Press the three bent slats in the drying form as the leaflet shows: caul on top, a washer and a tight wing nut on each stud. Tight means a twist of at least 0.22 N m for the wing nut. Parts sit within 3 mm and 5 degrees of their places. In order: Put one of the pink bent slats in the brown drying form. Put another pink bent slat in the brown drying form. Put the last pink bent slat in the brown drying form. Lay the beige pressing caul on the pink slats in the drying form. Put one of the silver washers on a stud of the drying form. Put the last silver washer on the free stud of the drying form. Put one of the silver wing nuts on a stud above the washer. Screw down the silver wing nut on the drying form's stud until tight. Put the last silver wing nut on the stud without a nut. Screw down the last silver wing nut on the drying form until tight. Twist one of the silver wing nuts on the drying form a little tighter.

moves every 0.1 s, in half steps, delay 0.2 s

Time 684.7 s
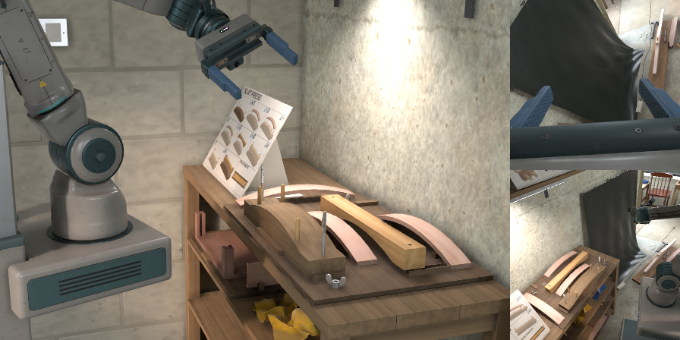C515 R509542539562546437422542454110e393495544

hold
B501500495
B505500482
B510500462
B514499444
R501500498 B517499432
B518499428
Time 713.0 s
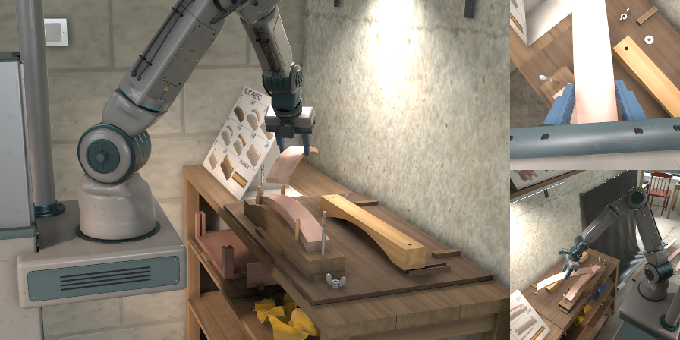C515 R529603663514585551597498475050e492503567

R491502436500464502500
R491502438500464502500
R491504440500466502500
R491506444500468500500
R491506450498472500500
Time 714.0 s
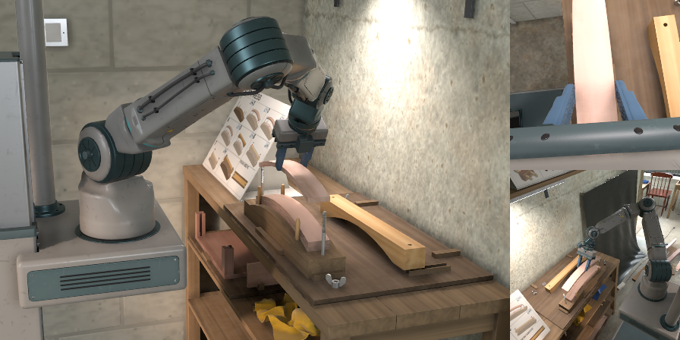C515 R525605635485585550595499530050e505531526

hold
hold
R498518500502498502500
R498540502504498502500
R498556502504498502500
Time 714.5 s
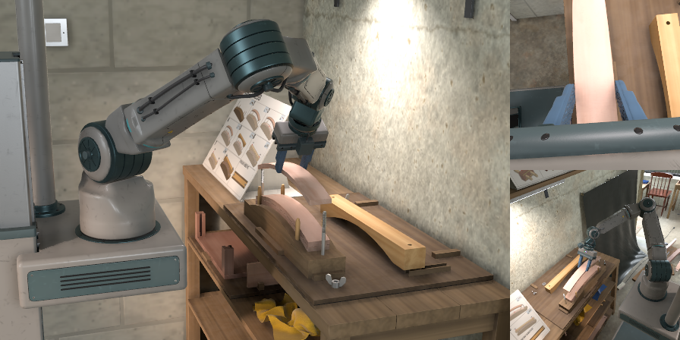C515 R524606634485585550595499531050e505531525

R498558502504498502500
R498558502
R500554500
R500542498
R498530498498500500514e508504510
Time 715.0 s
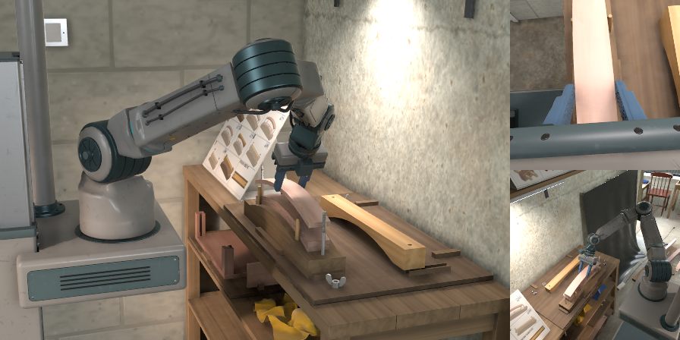C515 R524618635482583552594499533050e510539525

R500516498498500500512e504498508
Re500496504
R500500500
hold
hold
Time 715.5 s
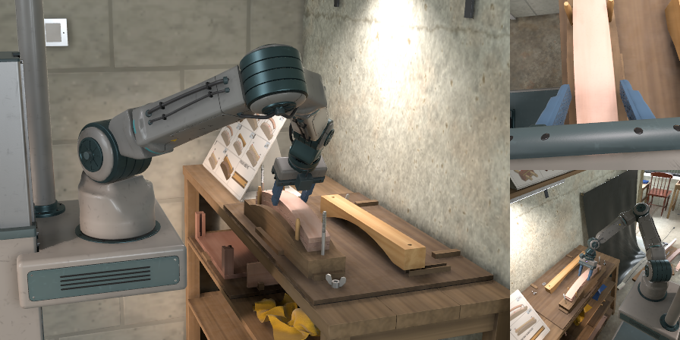C515 R524625634483584552595499533062e511541527

hold
R502482500
R510468502502500500500
R536464503506500502500
R566476505508500504500
R592488507510500504500
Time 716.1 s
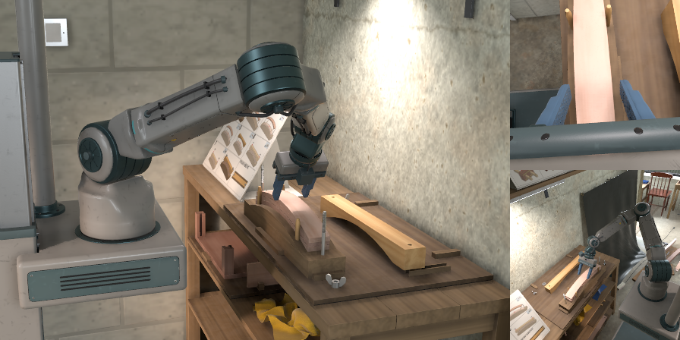C515 R525621635483583552594499533062e511540526

R602496508512500504500
R606500510512500504500
R606502510512500506500
R602506510512500504500
R594514509512502504500
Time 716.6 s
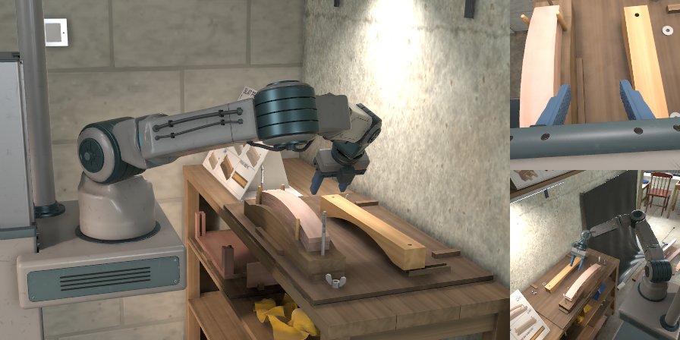C515 R549618637479577560594500533062e517554526

R578530507510502502500
R560542505508500502500
R536544503
R516536502
R502520500
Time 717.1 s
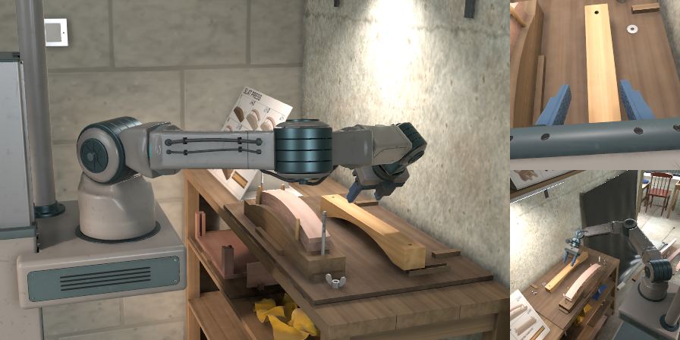C515 R569624639477571567594500533062e525571534

hold
hold
hold
hold
R500482500
R498464500e496472498
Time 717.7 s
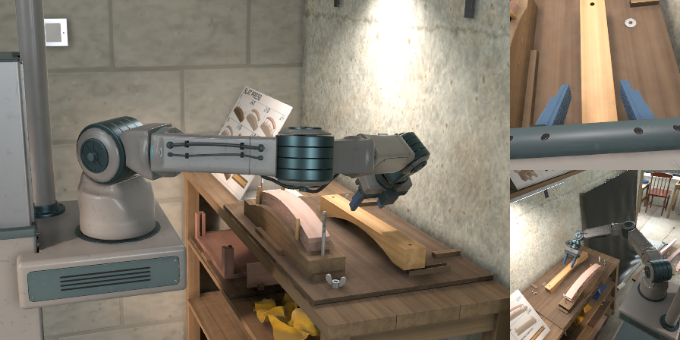C515 R570628639477571567594500533062e525574535

R484444498
R464440497
R436452495
R412474491
R398490490
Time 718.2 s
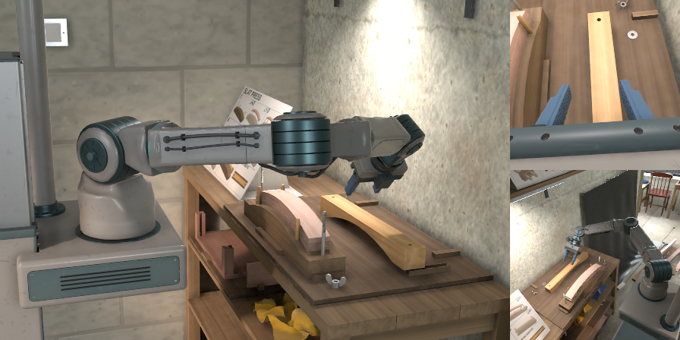C515 R566617638477571567594499533062e524567533

R394496488
R394498490498500500500
R398500490
R406502491e468464473
R420504491e474470480
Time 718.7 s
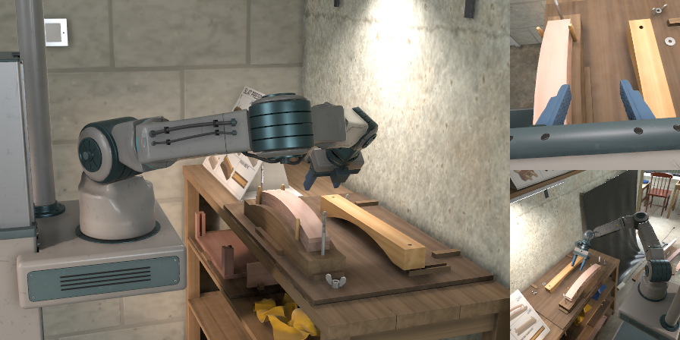C515 R540615636478572566595499532062e515558520

R442508493
R464510497
R484508498
R494502500
hold
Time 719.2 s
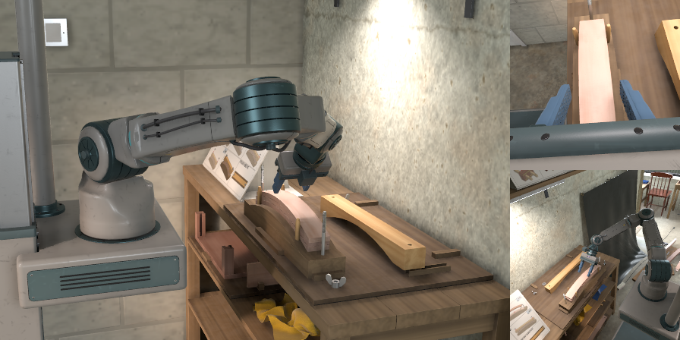C515 R524617634478572566595500533062e509552515

hold
hold
R502514502
R504528502
R504534500
R502528498
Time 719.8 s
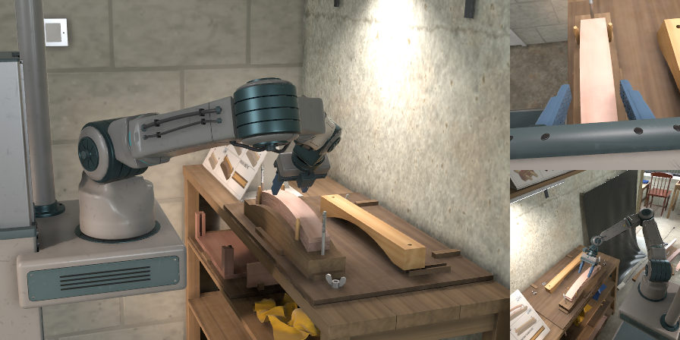C515 R524619634477572566594500533062e509552515

R500516500
hold
hold
R500498500500500500476
hold
hold
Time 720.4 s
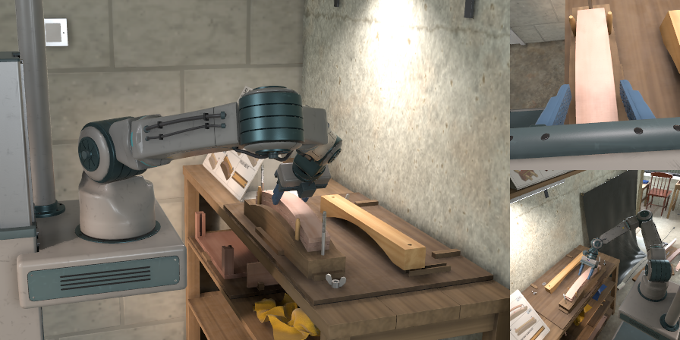C515 R524624634477572566595500533062e511555516

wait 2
R500498500
R500496502
R500496504498500498500
R498500506
hold
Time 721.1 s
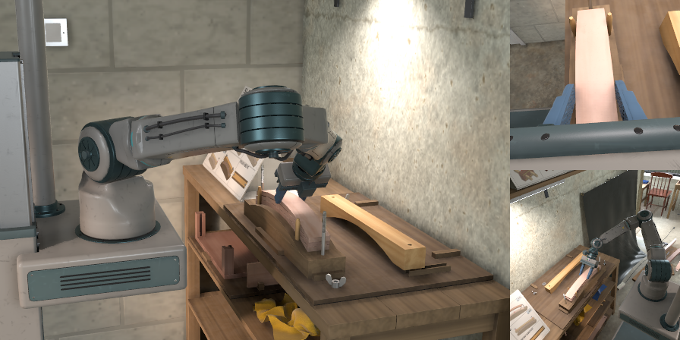C515 R524623634477572566594500533050e511555516

R500504502
hold
hold
hold
R500500500500500500515
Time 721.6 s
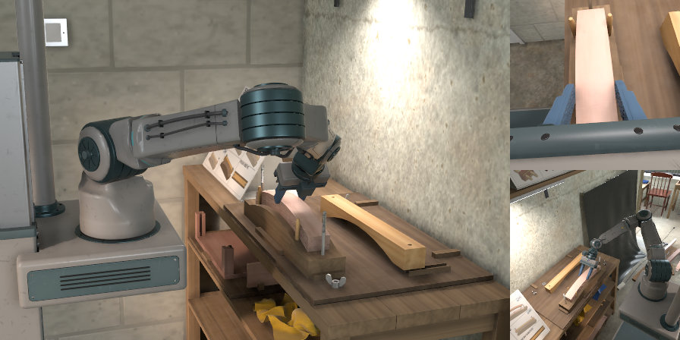C515 R524624635478572565594500533050e511554517

R500500500500500500512
hold
hold
R500492500
R504476500
R522466502
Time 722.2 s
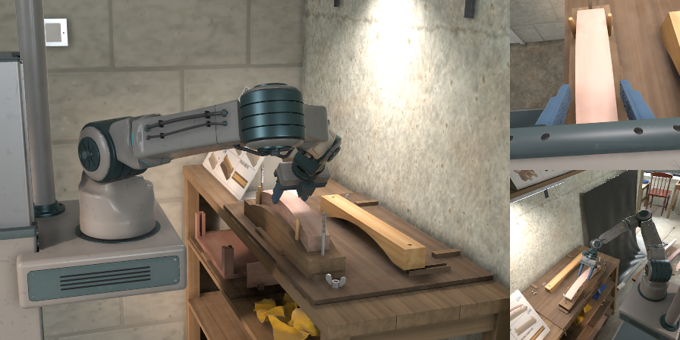C515 R524624635478572565594500533062e511554517

R552470503
R580482507
R598494508
R604500510502500500500e535536535
R606502508e535534539
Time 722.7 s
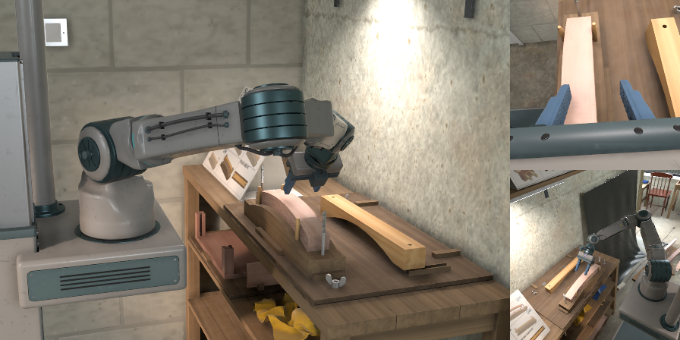C515 R533618636478572565594500533062e513555519

R604506508502502500500e535534543
R600510508
R588524507
R572538505500500500500
R548546503
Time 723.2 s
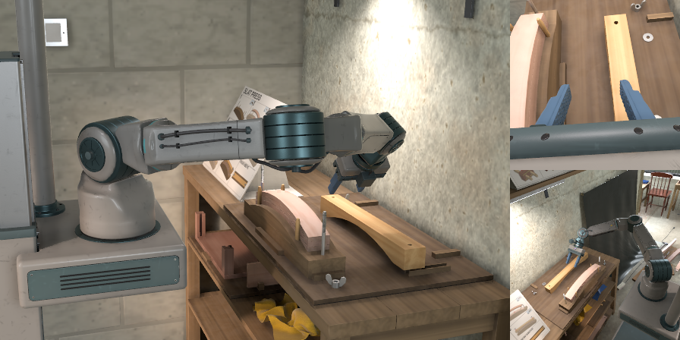C515 R560618638477571567595500533062e521565529

R524540504
R506526502
R500512500
hold
hold
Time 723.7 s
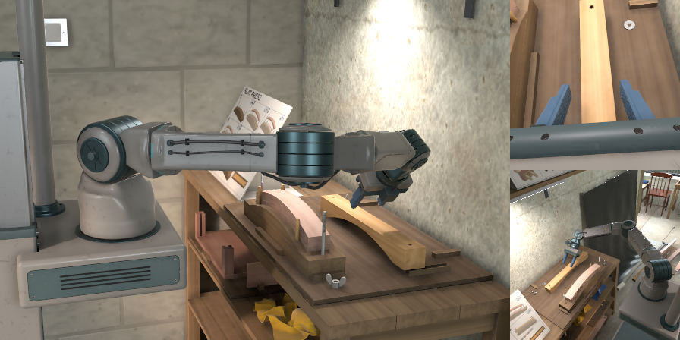C515 R571627639477571567595500533062e526573535

hold
R500516500
R502530500
R500538500502500500500
R500534500
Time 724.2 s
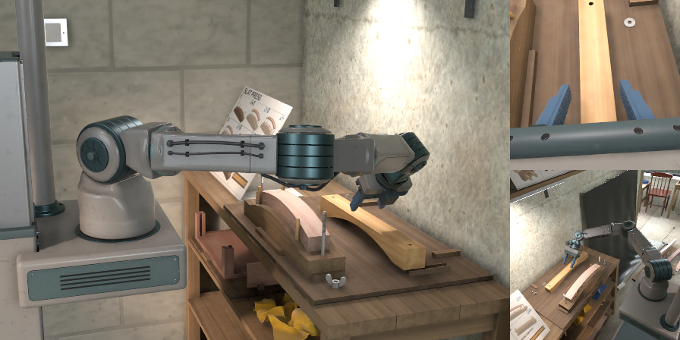C515 R570629639477571567595500533062e526573535

R500532500
R500526500
hold
R500504500
hold
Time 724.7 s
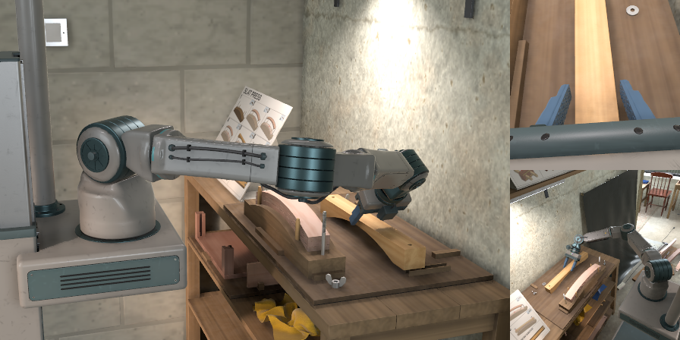C515 R571637639477570567595499533062e526579535

R500500500500500500476
hold
hold
hold
R500490500
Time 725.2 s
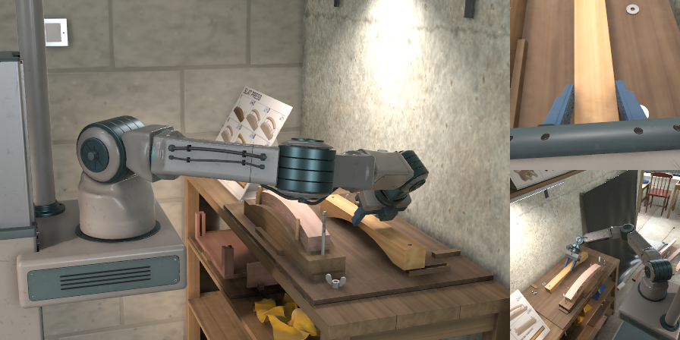C515 R571637639478570567595499532050e526579535

R500472500
R500446500
R500428500
R500416500
R498412500
R488412498
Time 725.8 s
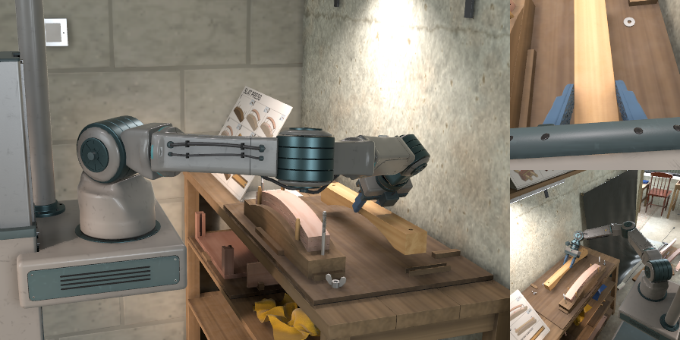C515 R571627639478571567595499532050e526575535

R478414496e484444486
R458420497
R440428495502500500500
R418444493
R404462489504500500500
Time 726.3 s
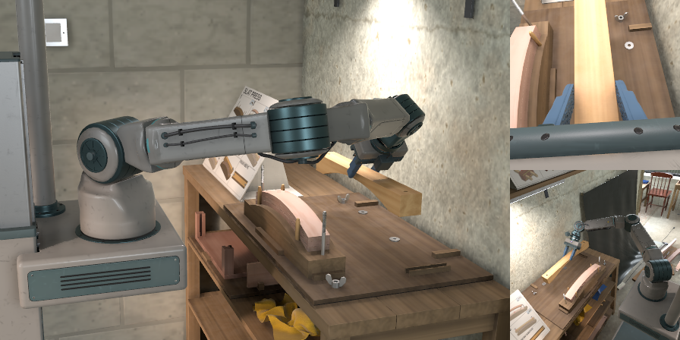C515 R565606639478571567595499532050e522561532

R392480490
R388490490502498502500
R394496490502498502500
R402500492e463478465
R422506493502498502500e472482474
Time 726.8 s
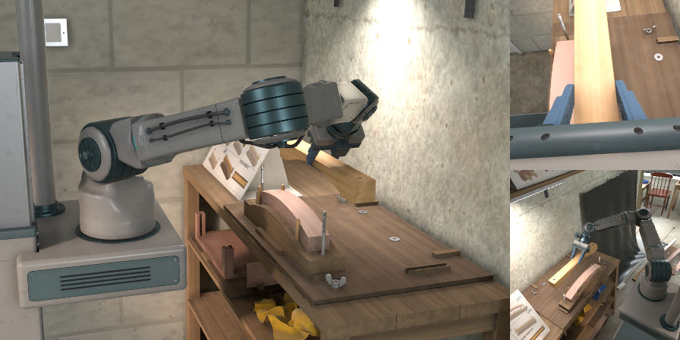C515 R539600636478570568595499532050e512552520

R446512495
R472512496
hold
hold
R500498500
